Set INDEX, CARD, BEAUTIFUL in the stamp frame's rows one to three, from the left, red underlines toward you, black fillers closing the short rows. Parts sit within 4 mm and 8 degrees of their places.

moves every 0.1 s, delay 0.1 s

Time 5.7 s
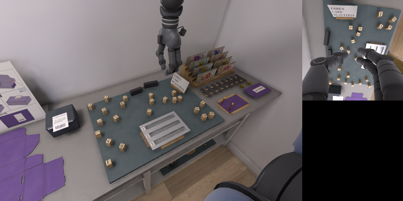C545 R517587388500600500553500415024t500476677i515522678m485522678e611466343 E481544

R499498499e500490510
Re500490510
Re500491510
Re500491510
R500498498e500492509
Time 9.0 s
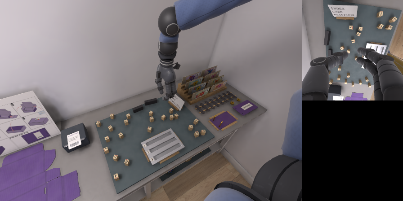C545 R516626387500600500553500415024t500476677i515522678m485522678e606484360 E481544

Re498493509
Re498494509
Re498494509
Re498494509
Re498494509
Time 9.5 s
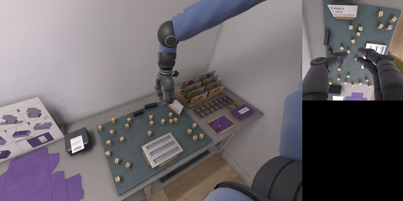C545 R517637387500600500553500415024t500476677i515522678m485522678e604490364 E481544

Re498494509
Re497493509
Re497493509
Re497493509
Re497494508
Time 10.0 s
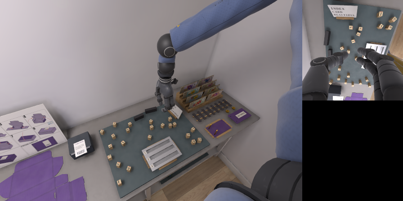C545 R517649387500600500553500415024t500476677i515522678m485522678e601497369 E481544

Re498495507
Re498496507
Re498495507
R499498499e497494507
Re497495507
